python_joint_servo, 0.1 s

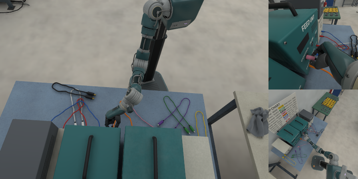R joints 26 16 24 86 -30 -75 93, 576 -553 161, 60 -21 -77, -34 -94 -1, 6, tips 13 34 124, 15 64 126, 7 45 63, -10 43 56, -22 42 50. Torso joints 784. Base. Camera 852 -595 1108, -44 22 -87, 31 95 8
arm.servo_j([0.456, 0.282, 0.427, 1.497, -0.526, -1.309, 1.618])
arm.gripper.move(0.006)
arm.move_thumb(0.013, 0.034, 0.124)
arm.move_index(0.015, 0.064, 0.126)
arm.move_middle(0.007, 0.045, 0.063)
arm.move_ring(-0.010, 0.043, 0.056)
arm.move_little(-0.022, 0.042, 0.050)
torso.move(0.784)
base.move(0.000, 0.000, 0.000)

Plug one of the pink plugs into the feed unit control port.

arm.servo_j([0.454, 0.281, 0.427, 1.498, -0.524, -1.309, 1.618])
arm.gripper.move(0.010)
arm.move_thumb(0.013, 0.029, 0.124)
arm.move_index(0.015, 0.067, 0.126)
arm.move_middle(0.007, 0.045, 0.064)
arm.move_ring(-0.011, 0.043, 0.056)
